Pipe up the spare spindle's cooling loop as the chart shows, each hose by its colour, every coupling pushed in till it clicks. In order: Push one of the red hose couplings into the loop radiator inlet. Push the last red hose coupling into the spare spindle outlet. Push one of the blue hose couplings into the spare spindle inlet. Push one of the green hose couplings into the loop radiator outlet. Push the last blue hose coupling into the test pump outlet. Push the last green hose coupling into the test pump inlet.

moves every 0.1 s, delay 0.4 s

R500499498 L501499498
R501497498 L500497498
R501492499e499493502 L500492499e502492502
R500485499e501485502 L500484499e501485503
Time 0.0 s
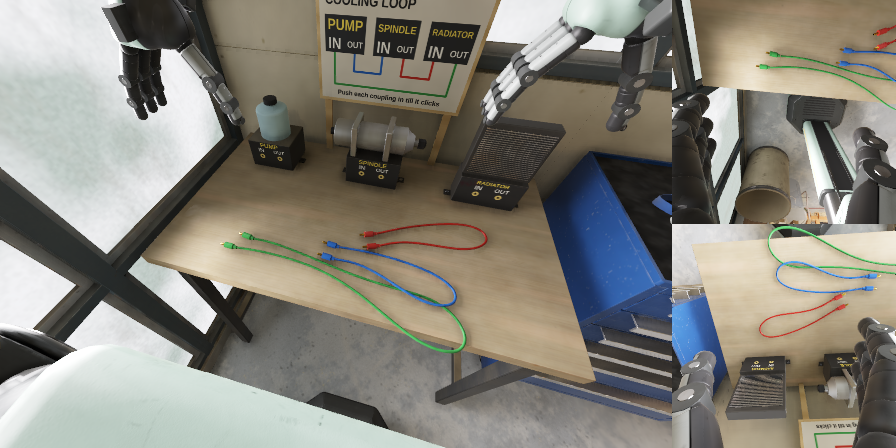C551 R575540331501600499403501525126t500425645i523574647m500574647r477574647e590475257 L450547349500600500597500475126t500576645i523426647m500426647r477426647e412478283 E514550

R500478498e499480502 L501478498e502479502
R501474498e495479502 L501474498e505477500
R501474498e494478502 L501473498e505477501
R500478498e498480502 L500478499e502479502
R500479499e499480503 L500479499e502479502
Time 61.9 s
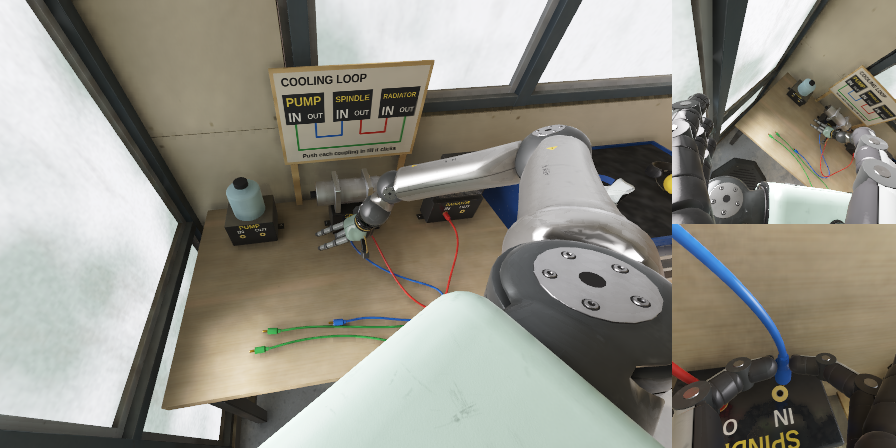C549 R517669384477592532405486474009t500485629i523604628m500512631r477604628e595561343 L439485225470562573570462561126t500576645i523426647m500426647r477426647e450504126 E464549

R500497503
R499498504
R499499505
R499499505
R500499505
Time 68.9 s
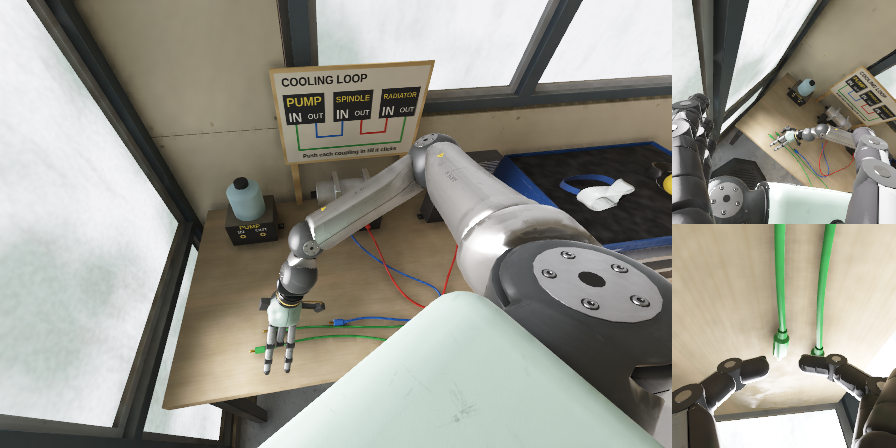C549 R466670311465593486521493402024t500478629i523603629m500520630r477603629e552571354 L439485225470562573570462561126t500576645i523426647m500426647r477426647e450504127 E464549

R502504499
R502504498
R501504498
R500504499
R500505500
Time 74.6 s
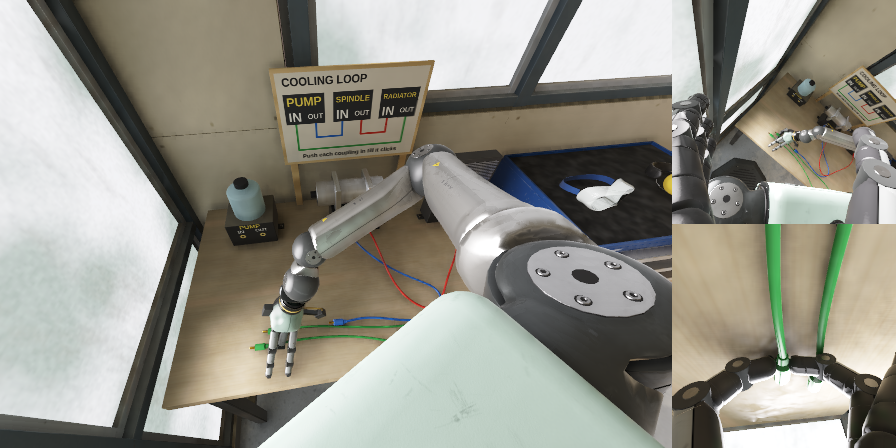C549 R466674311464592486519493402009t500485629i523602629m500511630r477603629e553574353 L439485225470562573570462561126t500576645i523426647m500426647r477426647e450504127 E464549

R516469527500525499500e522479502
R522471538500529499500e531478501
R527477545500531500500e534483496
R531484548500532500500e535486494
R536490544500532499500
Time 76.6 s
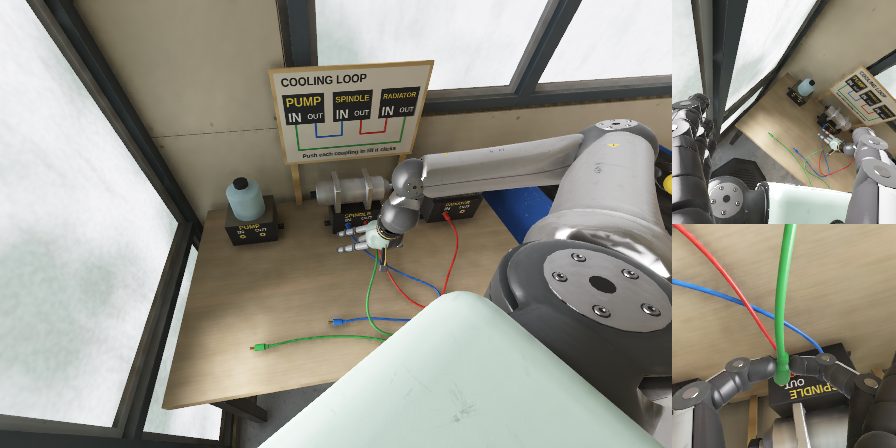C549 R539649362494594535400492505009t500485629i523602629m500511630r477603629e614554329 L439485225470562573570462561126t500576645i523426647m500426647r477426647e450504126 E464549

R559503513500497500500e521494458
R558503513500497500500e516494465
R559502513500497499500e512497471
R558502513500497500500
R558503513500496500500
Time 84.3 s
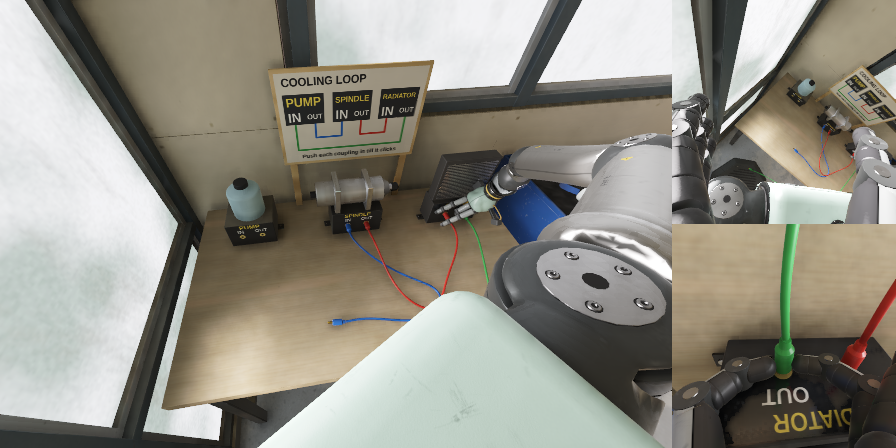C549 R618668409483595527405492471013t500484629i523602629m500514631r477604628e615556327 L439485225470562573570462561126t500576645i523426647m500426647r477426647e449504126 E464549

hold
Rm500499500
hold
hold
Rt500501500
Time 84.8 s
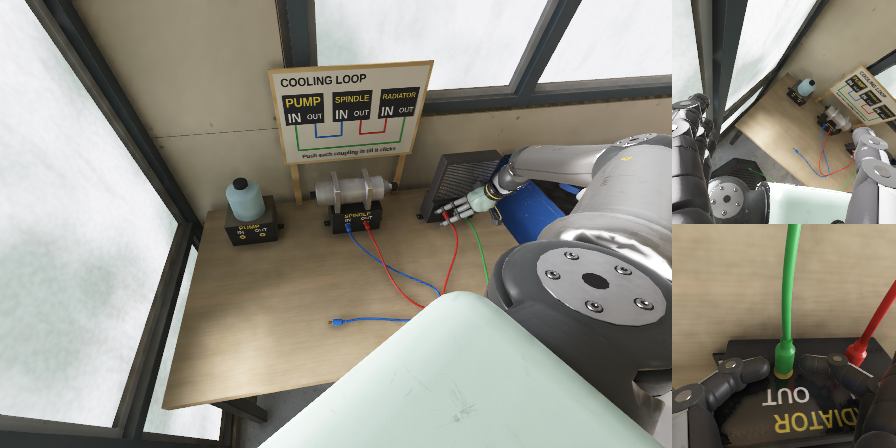C549 R618668409483595527405492471024t500478629i523602629m500520631r477603629e615556327 L439485225470562573570462561126t500576645i523426647m500426647r477426647e449504126 E464549

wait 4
R500500494502503500500
R499501489505505500500
R499500486506505500500
R499499488505504500500
R500499492
hold
R499500500
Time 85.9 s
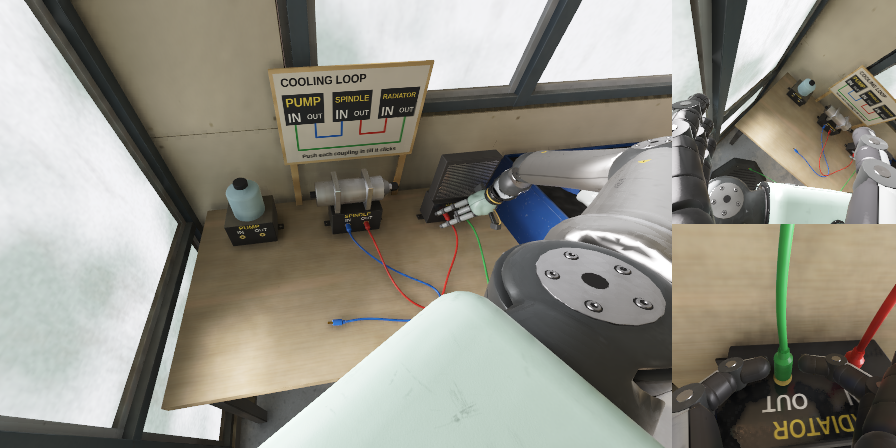C549 R618668406485593533403493476023t500479629i523602629m500520631r477603629e620554321 L439485225470562573570462561126t500576645i523426647m500426647r477426647e449504126 E464549

hold
hold
hold
R500498498
hold
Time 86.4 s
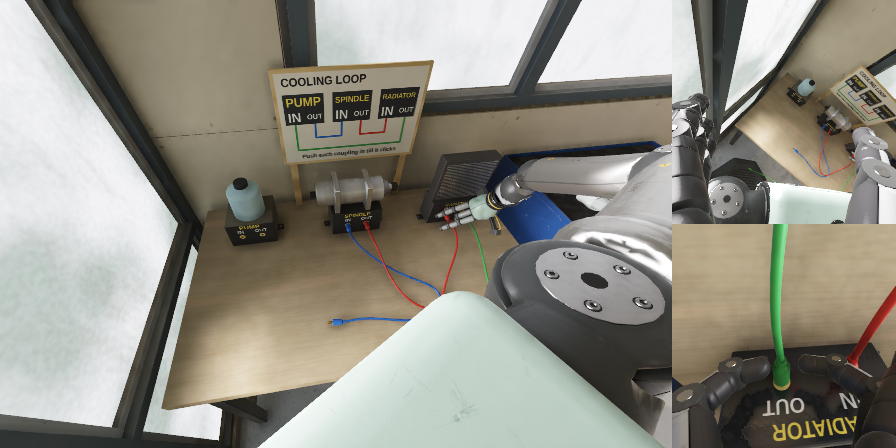C549 R618669404486593535403494477023t500479629i523602629m500520631r477603629e621554319 L439485225470562573570462561126t500576645i523426647m500426647r477426647e449504126 E464549

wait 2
Rt500503500m500496500
Rt500505500m500495500
Rm500495500
Rt500504500m500495500
Rt500503500m500495500
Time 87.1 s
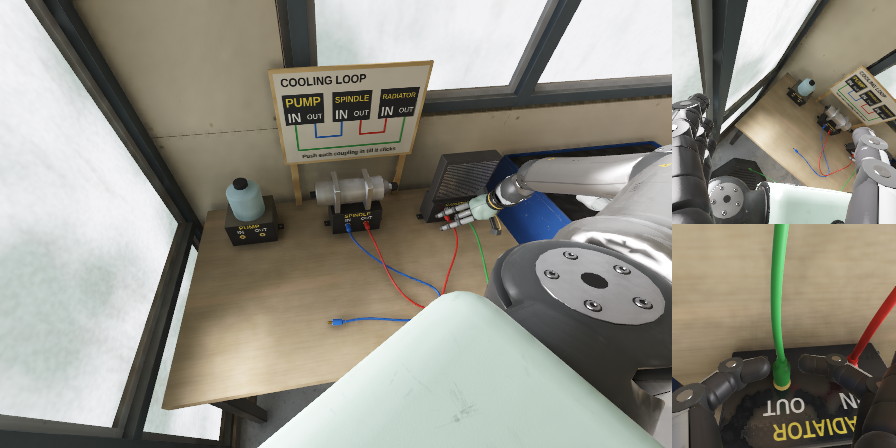C549 R618668404486593535403494477023t500479629i523602629m500520631r477603629e621554319 L439485225470562573570462561126t500576645i523426647m500426647r477426647e449504126 E464549

Rt500503500m500495500
Rt500498500m500495500
Rt500500499m500499499
Rt500505496i500499501m500492495r500497502
Rt500511493i500496503m500485489r500494505
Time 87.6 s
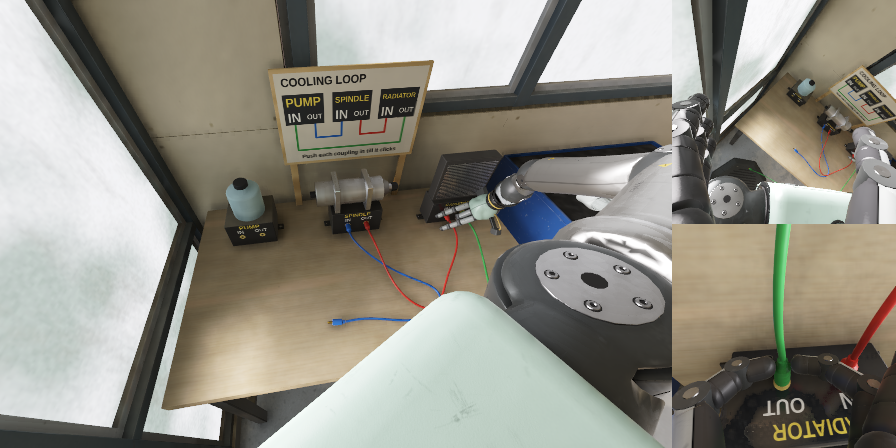C549 R618668404486593535403494477010t500484630i523602629m500512631r477603629e621554319 L439485225470562573570462561126t500576645i523426647m500426647r477426647e449504126 E464549

Rt500514491i500493506m500479485r500494505
Ri500494505r500494505
Rt500514491i500494505m500481487r500494505
Rt500515491i500493505r500493505
Ri500494504m500481487r500493504
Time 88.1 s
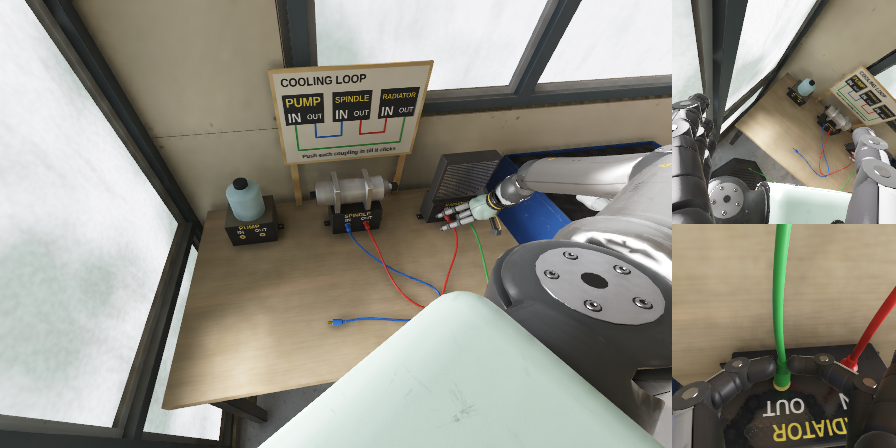C549 R618669404486593535403494477008t500485629i523599632m500510630r477599632e621554319 L439485225470562573570462561126t500576645i523426647m500426647r477426647e449504126 E464549

Rm500480487r500493504
Ri500496503r500493504
Ri500495503r500493504
Rt500515490i500497502r500493504
hold
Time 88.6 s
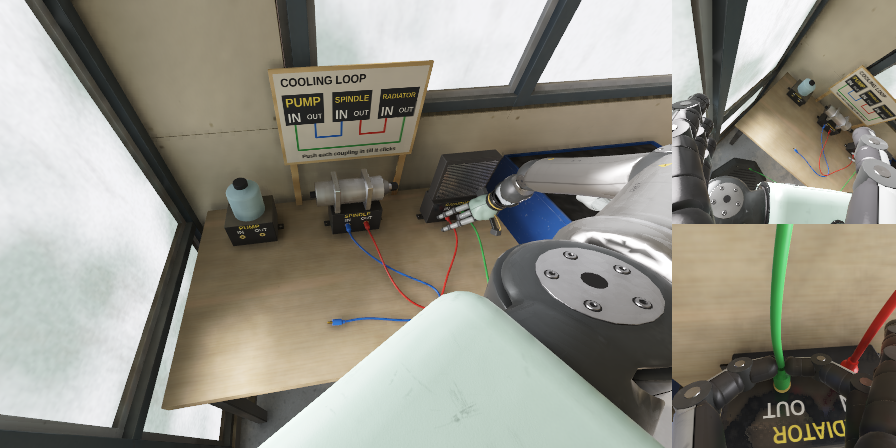C549 R618669404486593534403494477004t500486629i523590639m500508629r477589639e621554319 L439485225470562573570462561126t500576645i523426647m500426647r477426647e449504126 E464549

Ri500499500m500479486r500496502
hold
hold
Ri500497501
R499497502i500496502
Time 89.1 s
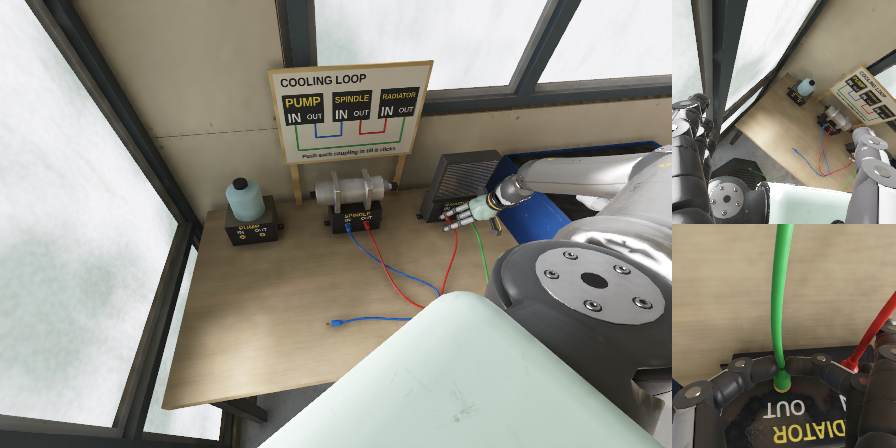C549 R618669404486593534403494477004t500486629i523586642m500508629r477579645e621554319 L439485225470562573570462561126t500576645i523426647m500426647r477426647e449504126 E464549

R499497504
R498497506i500496502
R498496508
R498496510
R497495512
R497495514
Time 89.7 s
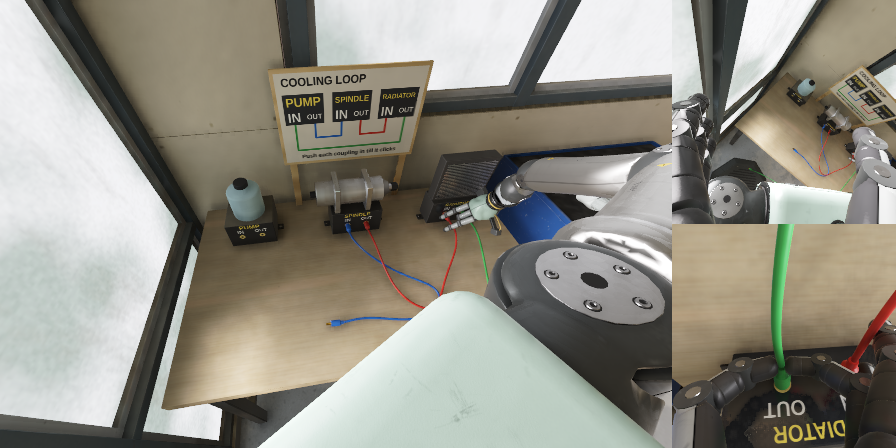C549 R618669404486593534403494477004t500487629i523581644m500508629r477578645e621554319 L439485225470562573570462561126t500576645i523426647m500426647r477426647e449504127 E464549

R497495516502501501500
R496494518
R496494519
R497493517
R496493517
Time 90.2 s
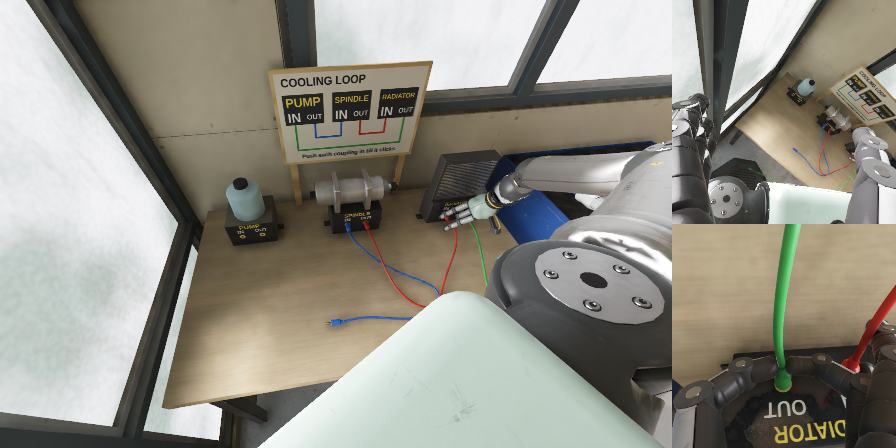C549 R618669406486593533403493478004t500487629i523579645m500508629r477578645e620554322 L439485225470561573570462560126t500576645i523426647m500426647r477426647e449504127 E464549

hold
hold
hold
R496493517
hold
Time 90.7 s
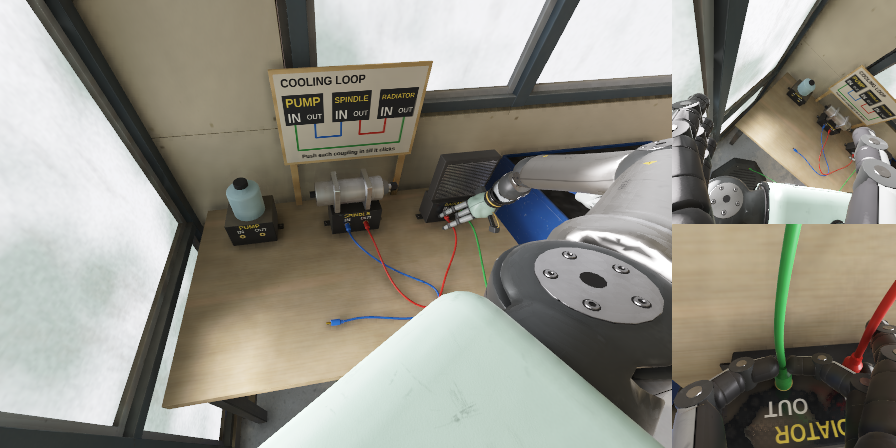C549 R618669407486593533403493478004t500487629i523579645m500509630r477578645e619555323 L439485225470561573570462560126t500576645i523426647m500426647r477426647e449504128 E464549

hold
R496493516
R497495508
R498496501
R499497500
R498497500
hold
R498496501
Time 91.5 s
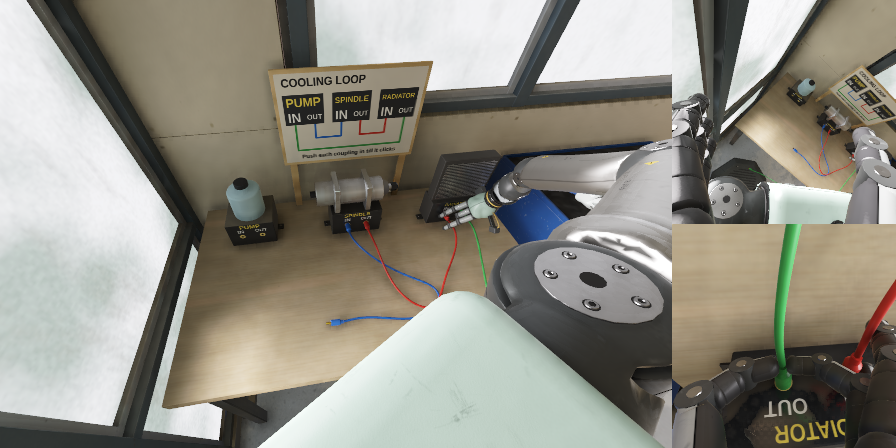C549 R618669406486593534403493478003t500487629i523579645m500508630r477578645e620554321 L439485225470562573570462561126t500576645i523426647m500426647r477426647e449504127 E464549

hold
hold
hold
hold
Rt500513491i500501499m500480487r500501499
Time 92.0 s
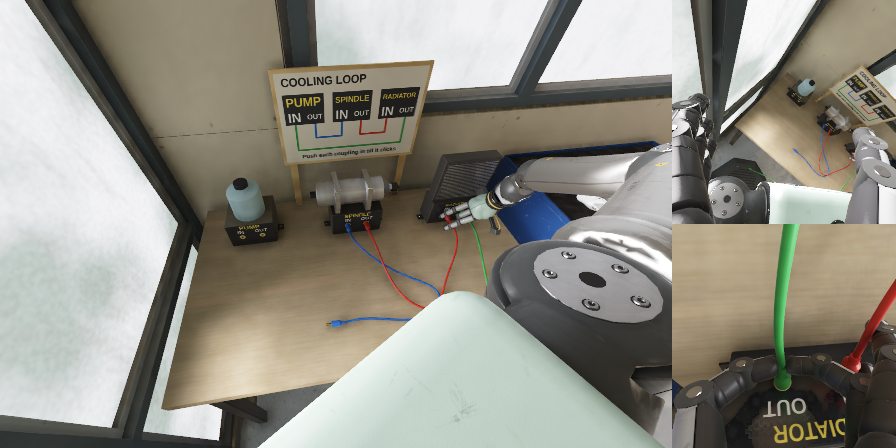C549 R618669405486593535403493478003t500487630i523579645m500508630r477578645e621554319 L439485225470562573570462561126t500576645i523426647m500426647r477426647e449504126 E464549

Rt500506495i500510495m500491493r500510494
R499497501t500496498i500520488m500505499r500517491
Rt500492500i500518488m500511501r500518489
Rt500492500i500514489m500512501r500515489
Rt500492500i500504496r500509492
Rt500497500i500504497m500503500
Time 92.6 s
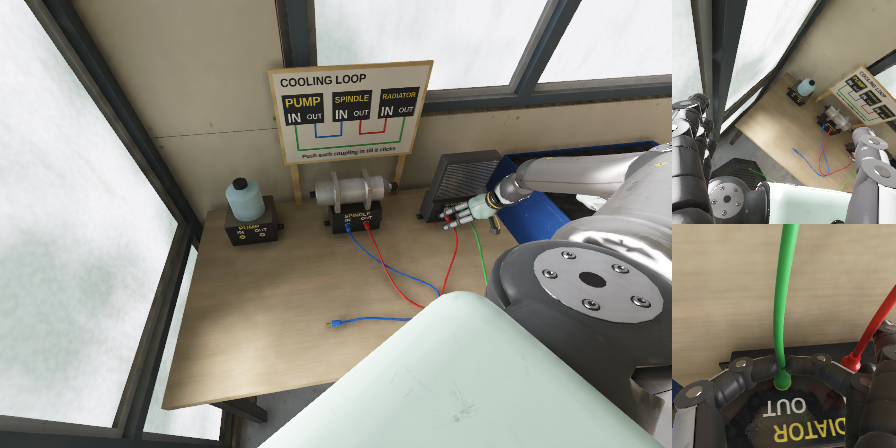C549 R618669405486593535403493478006t500486629i523589640m500509629r477587640e621554319 L439485225470562573570462561126t500576645i523426647m500426647r477426647e449504126 E464549

Ri500504496r500503498
Rt500501500i500506494
Ri500504496
R500495497i500502498
R500486492
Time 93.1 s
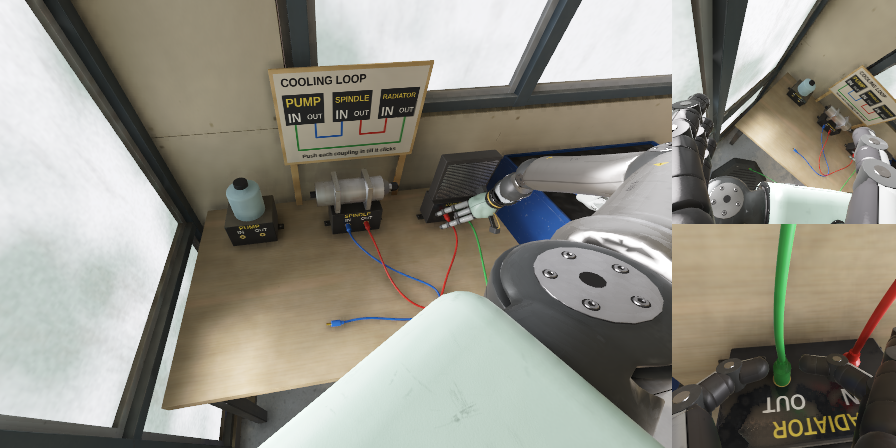C549 R618668406485592535403493478024t500478629i523598633m500520631r477602629e621554320 L439485225470562573570462561126t500576645i523426647m500426647r477426647e449504126 E464549

R499477487500498500500e514496478
R495471481500493500500i500502498
R485473474500489500500
R470480467500485500500
R458488463500482500500i500504497
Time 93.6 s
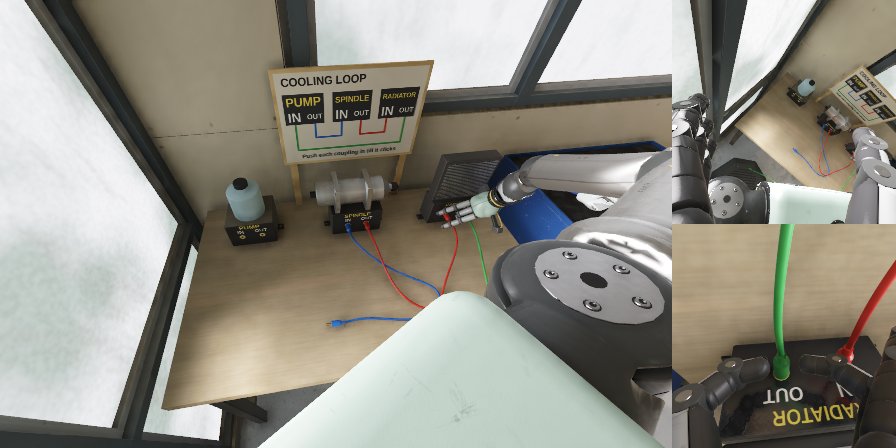C549 R618663403485593535403493477023t500479629i523597634m500520630r477603629e624552314 L439485225470562573570462561126t500576645i523426647m500426647r477426647e449504126 E464549

R450495461500480500500e509494480
R448499462500480500500i500505496e506499485
R448500463500480501500i500504496
R449500462500480501500i500504496
R447500461500480501500
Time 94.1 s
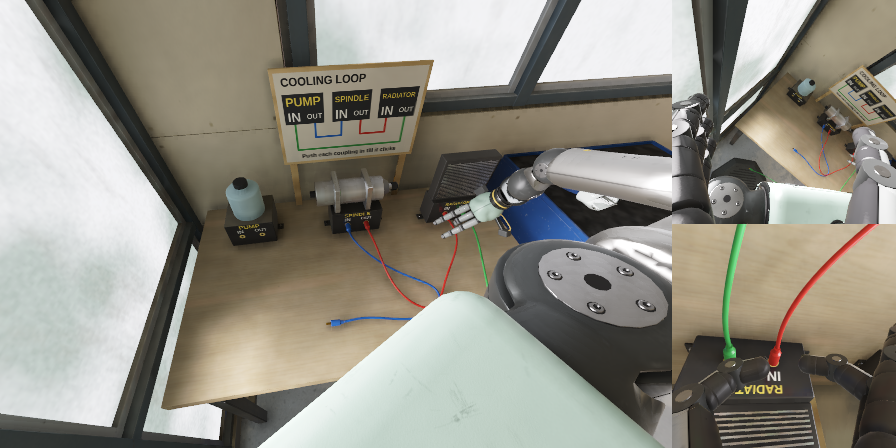C549 R600654385476592530414494450023t500479629i523597634m500520630r477603629e631548300 L439485225470562573570462561126t500576645i523426647m500426647r477426647e449504127 E464549

R448499461500480500500i500502498e499500502
R448500462500480500500e499503505
R448500463500480501500e496502511
R447500461500480501500e494504515
R448500462500480501500i500505495
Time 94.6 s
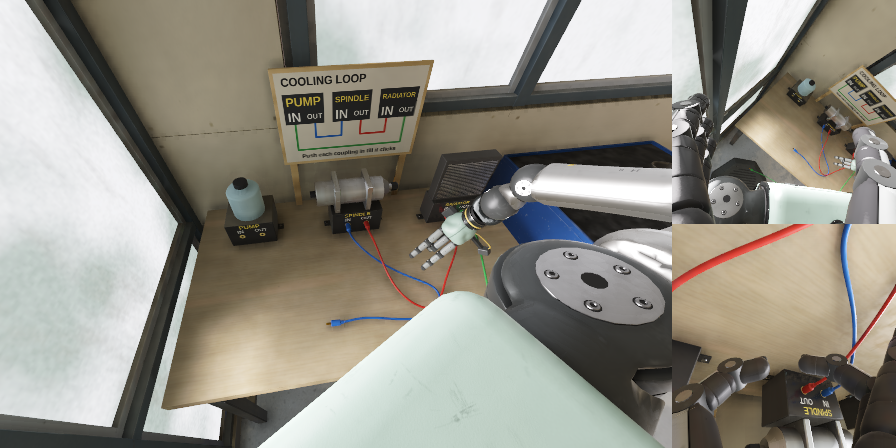C549 R572654364466592519439494421023t500479629i523599633m500520630r477603629e632547297 L439485225470562573570462561126t500576645i523426647m500426647r477426647e449504127 E464549

R448500462500480500500
R448499462499481500500
R447500462499481501500
R447500462500480501500
R449500462500480500500
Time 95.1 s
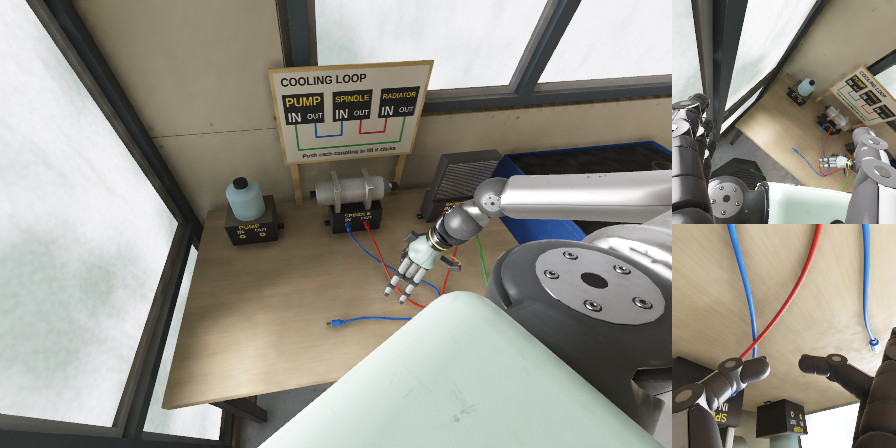C549 R544654343461592506472495404023t500479629i523598633m500520630r477603629e628549307 L439485225470562573570462561126t500576645i523426647m500426647r477426647e449504127 E464549

R453504465500481500500
R461514471499484500500e459516540
R470522479499486501500
R483526489500489501500
R494526494500493500500
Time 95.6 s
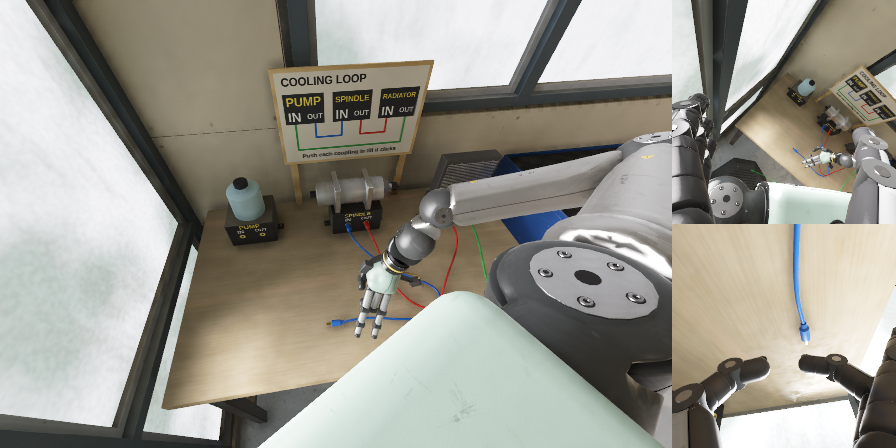C549 R517655322461592491509494401023t500479629i523598633m500520630r477603629e613556329 L439485225470562573570462561126t500576645i523426647m500426647r477426647e450504127 E464549

R499521497
R500514499
hold
hold
hold
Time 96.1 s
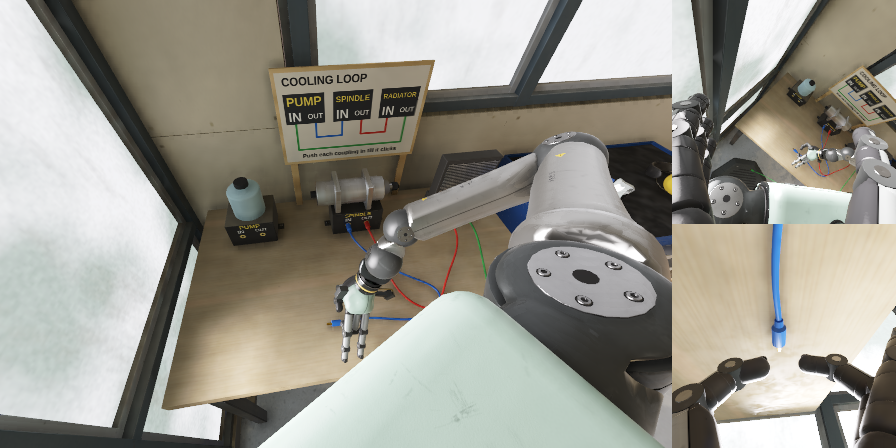C549 R508668316463591484526493404023t500479629i523598633m500520630r477603629e599564340 L439485225470562573570462561126t500576645i523426647m500426647r477426647e450504126 E464549

hold
hold
R500500500
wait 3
R501501500500500501500
R501502500499499502500
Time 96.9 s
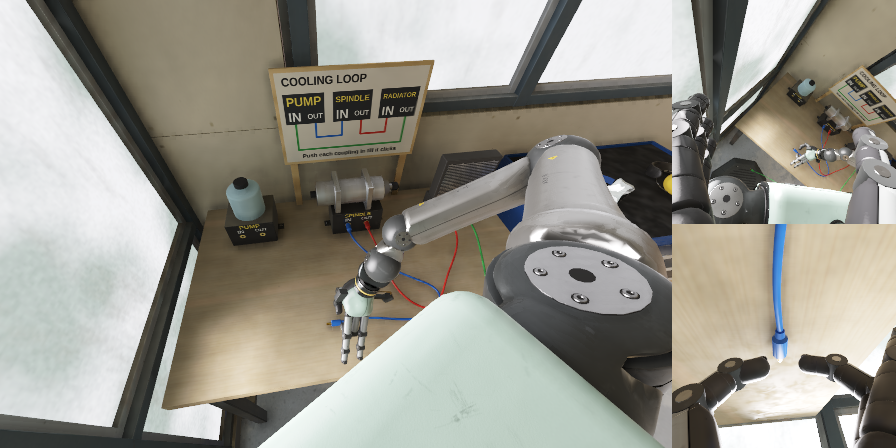C549 R508670316463591484526493404023t500479629i523598633m500520630r477603629e599564340 L439485225470562573570462561126t500576645i523426647m500426647r477426647e450504127 E464549

R501504499499498503500
R500504499499497503500
R500504499499497503500
R500504499499498503500
R501504499499499502500
R500504499
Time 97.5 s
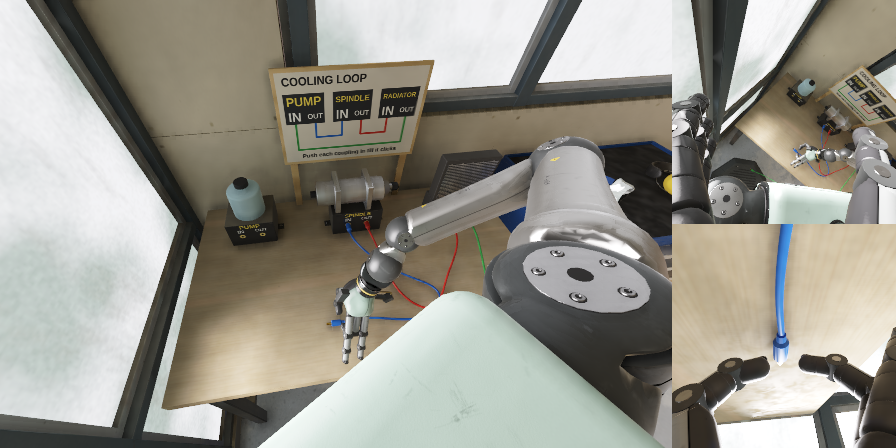C549 R508671316460590482528493404023t500479629i523598633m500520630r477603629e600565339 L439485225470562573570462561126t500576645i523426647m500426647r477426647e450504127 E464549

R500505499
R500505499
R500505500
R500505500
R500504499
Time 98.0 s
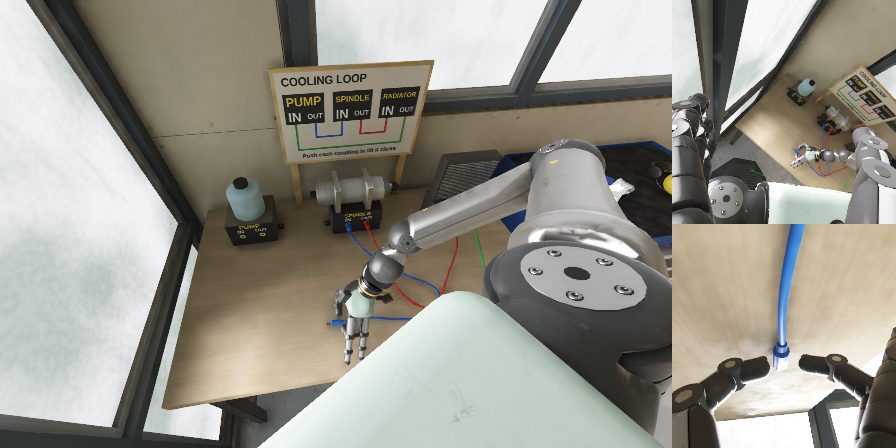C549 R508674316457588479531493405023t500479629i523598633m500520630r477603629e600566339 L439485225470562573570462561126t500576645i523426647m500426647r477426647e450504127 E464549

R500503499
R500503499i500505496
R500503499i500505495
R501503499
R501499499
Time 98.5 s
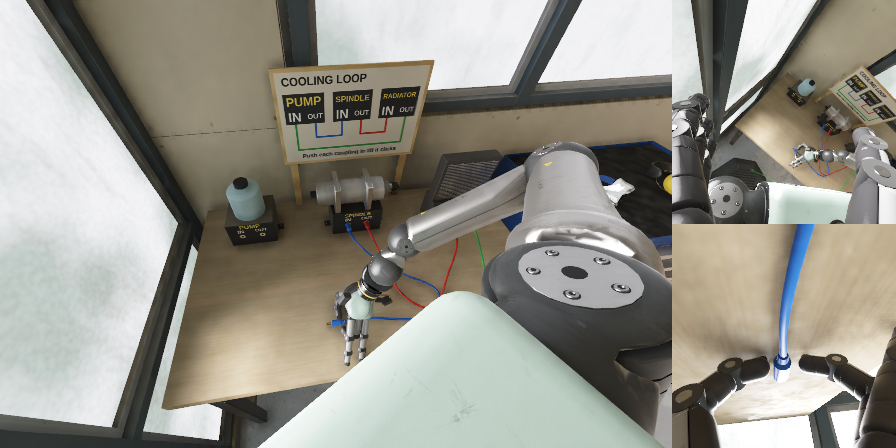C549 R508676316457588479530492405023t500479629i523599632m500520630r477603629e599567339 L439485225470562573570462561126t500576645i523426647m500426647r477426647e450504127 E464549

Rt500499501i500503496
hold
Ri500504495
Ri500504495
Ri500504495
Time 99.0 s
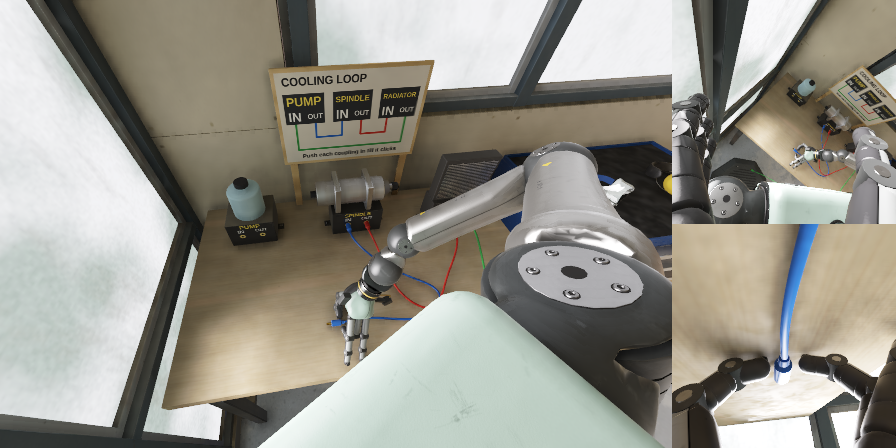C549 R508677316458588479530492405023t500479629i523601631m500520630r477603629e599567339 L439485225470562573570462561126t500576645i523426647m500426647r477426647e450504127 E464549

R500500498t500503500i500502497m500497500
R499500498t500505500i500502498m500495500
R499500498m500495500
R499501499t500504500i500502498m500495500
Rt500503500m500495500
Rt500503500m500495500
Rt500500499m500496498
Rt500505496i500499501m500489493r500497502
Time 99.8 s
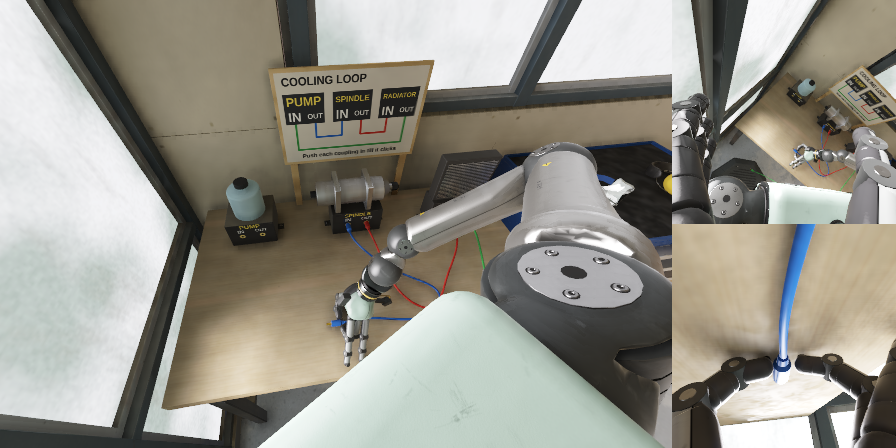C549 R508677316458588479531492405015t500483629i523601631m500515630r477603629e599567339 L439485225470562573570462561126t500576645i523426647m500426647r477426647e450504127 E464549

Rt500510493i500496504m500482487r500494505
Rt500512492i500493506m500481487r500494505
Rt500514492i500492507m500479487r500494505
Rr500494505
R499501500i500492506r500493505
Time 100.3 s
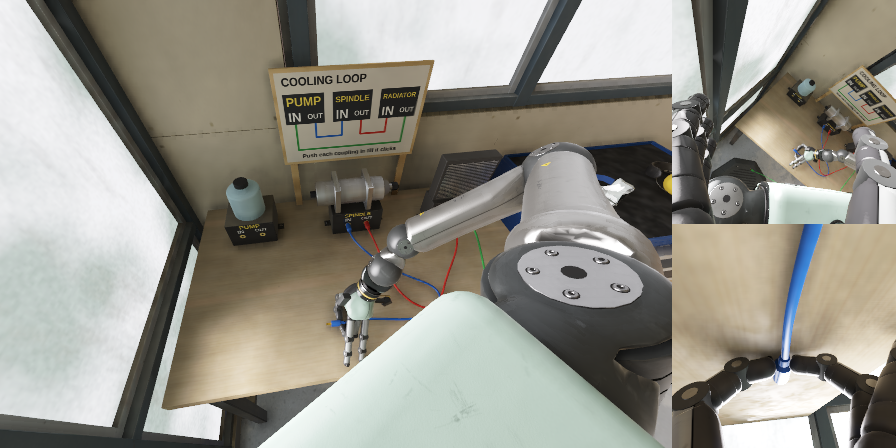C549 R508677316458588479531492405010t500484628i523601631m500512630r477601631e599567340 L439485225470562573570462561126t500576645i523426647m500426647r477426647e450504127 E464549

Rm500479486r500493505
hold
Ri500494505m500479485r500496503
hold
Ri500505495r500506496
